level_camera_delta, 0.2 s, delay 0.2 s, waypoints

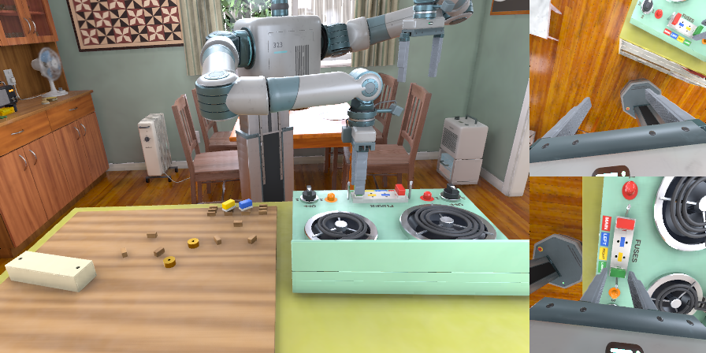R 224 403 835, 0 100 0, -8 0 -100, 49. L 476 178 1144, 0 100 0, -88 0 -47, 128. Base. Camera 507, -2 40 92, 100 5 0

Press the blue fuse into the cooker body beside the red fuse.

R430480510500514500500 L500500500500500500500 B500500500
